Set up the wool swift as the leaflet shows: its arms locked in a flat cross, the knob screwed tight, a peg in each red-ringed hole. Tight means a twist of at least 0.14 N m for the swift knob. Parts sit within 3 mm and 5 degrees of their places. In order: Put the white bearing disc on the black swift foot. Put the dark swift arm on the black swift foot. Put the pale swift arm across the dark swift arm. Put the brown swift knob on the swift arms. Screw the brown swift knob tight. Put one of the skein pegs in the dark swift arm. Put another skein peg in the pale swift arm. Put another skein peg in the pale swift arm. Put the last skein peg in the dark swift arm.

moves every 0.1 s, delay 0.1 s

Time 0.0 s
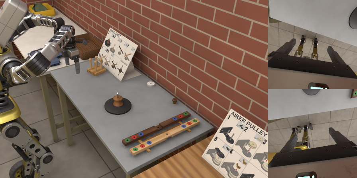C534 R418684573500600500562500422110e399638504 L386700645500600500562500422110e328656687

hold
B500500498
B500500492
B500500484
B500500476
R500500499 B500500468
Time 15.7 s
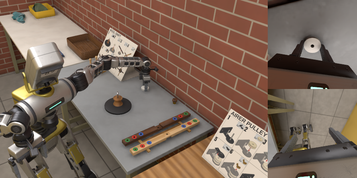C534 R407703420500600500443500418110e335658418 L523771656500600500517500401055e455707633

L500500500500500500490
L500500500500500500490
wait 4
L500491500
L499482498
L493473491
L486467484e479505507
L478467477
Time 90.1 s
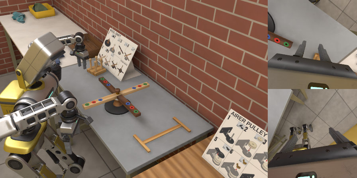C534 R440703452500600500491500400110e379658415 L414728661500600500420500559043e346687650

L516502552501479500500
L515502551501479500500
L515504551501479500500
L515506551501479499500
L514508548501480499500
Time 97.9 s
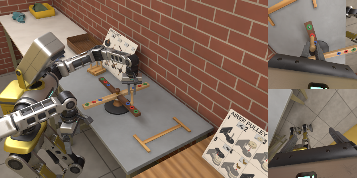C534 R440703452500600500491500400110e379658415 L500723568500600500400500498019e450681618

L500505500
L499506500
L500506500
L500505500
L500505500e499499501
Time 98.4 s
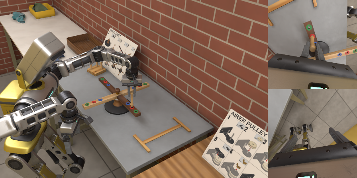C534 R440703452500600500491500400110e379658415 L500726568500600500400500498019e450683619

L500506500
L500505500
L500506500
L500506500
L500506500
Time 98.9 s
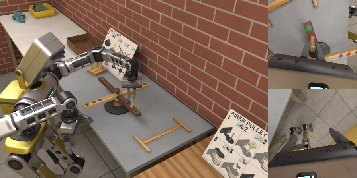C534 R440703452500600500491500400110e379658415 L500729568500600500400500498019e450684620

L500505500
L500503500
hold
hold
L500500500500500500525
hold
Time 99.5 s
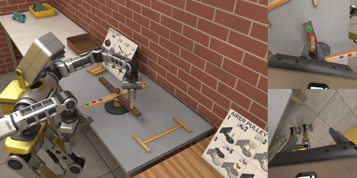C534 R440703452500600500491500400110e379658415 L500730568500600500400500498019e450684620

hold
hold
hold
hold
L500491500
L499481502
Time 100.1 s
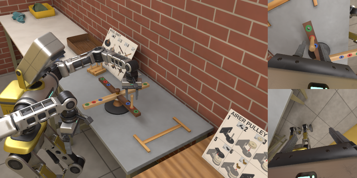C534 R440703452500600500491500400110e379658415 L500730568500600500400500498044e450684620

L496470509
L493467518500499500500
L487479532500498500500e484491524
L482495544500497500500
L479503550500496501500
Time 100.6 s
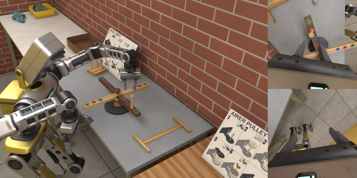C534 R440703452500600500491500400110e379658415 L495717579501600500400501496044e443680630

L479504551500496501500
L480505550500497500500
L480505550500497500500
L480506550501497501500
L479506549501497501500e465509525
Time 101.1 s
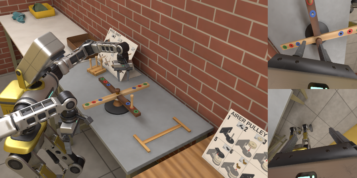C534 R440703452500600500491500400110e379658415 L484720607501600500401500489044e426687648

L479506549500497500500
L480505550500496500500
L480506550500496500500
L480506550500497501500
L479505550501497501500
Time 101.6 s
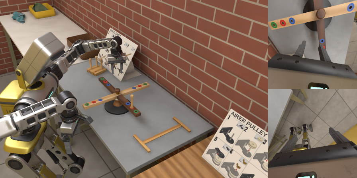C534 R440703452500600500491500400110e379658415 L474723631501600499401500484044e410692657

L479505550501497500500
L480506549500496500500
L480506549500496500500
L480506550501497500500
L480506550501497500500
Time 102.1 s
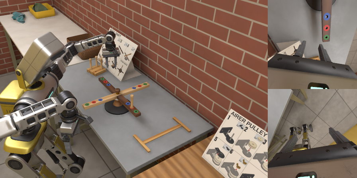C534 R440703452500600500491500400110e379658415 L461726661500600499403500477044e393698661

L480506550501497500500
L480506550501496500500
L480507549500496500500
L480507549500497500500e498503499
L480507550501497500500e502501499
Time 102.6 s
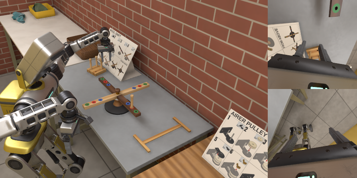C534 R440703452500600500491500400110e379658415 L450730688500600499404500471044e388700662

L480506549501497500500e506498500
L481506547501497500500
L484506544501497500500
L488504533501497500500
L493502521
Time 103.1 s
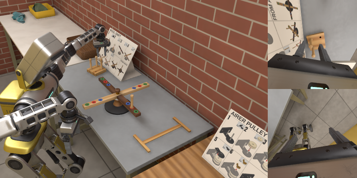C534 R440703452500600500491500400110e379658415 L439734714500600499406500465044e395698661

L497501511
hold
hold
hold
hold
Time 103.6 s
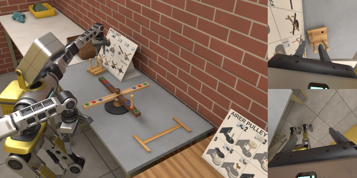C534 R440703452500600500491500400110e379658415 L438734718500600500407500464044e397697661

hold
hold
L501500500
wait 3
L500506499
L501514499
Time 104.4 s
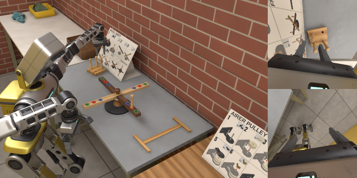C534 R440703452500600500491500400110e379658415 L438735717500600500406500465044e397697661

L500521500
L501524500
L500524500
L500522500
L500516500
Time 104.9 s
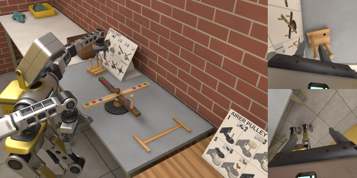C534 R440703452500600500491500400110e379658415 L438747717500600500407500464044e393699661

L500510500
L500505500
hold
hold
hold
L500500500500500500460
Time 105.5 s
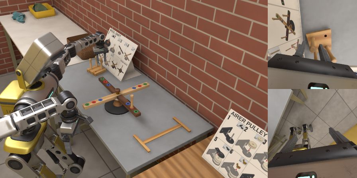C534 R440703452500600500491500400110e379658415 L438750717500600500407500464044e393699661

L500500500500500500460
L500500500500500500470
hold
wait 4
L500490500
L500479499
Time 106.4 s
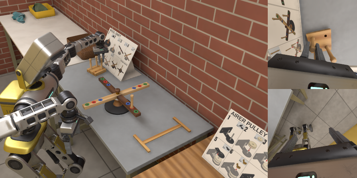C534 R440703452500600500491500400110e379658415 L438750717500600500407500464019e393699661

L500468492
L501463482
L501467468
L501476455
L500483448
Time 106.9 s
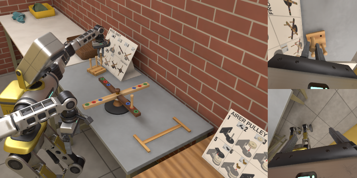C534 R440703452500600500491500400110e379658415 L439733707501600501407501464019e385700662

L500486445
L501487445
Re500500500 L501487445e486494499
Re500500500 L501487445e488488499
L501487445e493487498
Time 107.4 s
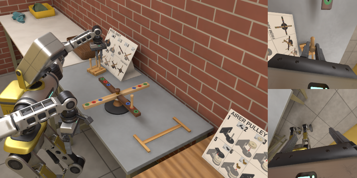C534 R440703452500600500491500400110e379658415 L439725678501600501407501464019e375699661

Re500499500 L501488445e496486499
L501490444e500486499
L501491444e504485499
L501491444e510488500
L501491444e515491501
